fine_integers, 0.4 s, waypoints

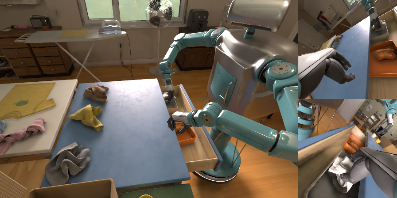R 390 -180 79, 0 0 -100, -1 100 0, 24, tips 15 27 124, 21 65 125, 4 66 125. L 468 225 210, 6 -6 -100, -65 75 -8, 22, tips 15 -28 124, 21 -66 126, 4 -65 125. Base. Camera 681 683 785, -13 -77 -63, -99 16 1
39026,-18040,7891,85,-31389,-50,2351,1529,2704,12386,2100,6479,12488,408,6630,12545,46845,22528,21018,-10832,29140,-1209,2220,1508,-2821,12422,2104,-6556,12574,414,-6526,12546,0,0,0

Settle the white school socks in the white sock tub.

39821,-18024,5094,104,-32212,-60,2309,1553,2754,12397,2097,6403,12492,409,6615,12545,46827,22522,21036,-10830,29141,-1213,2225,1520,-2832,12465,2101,-6563,12572,416,-6533,12543,17,26,2
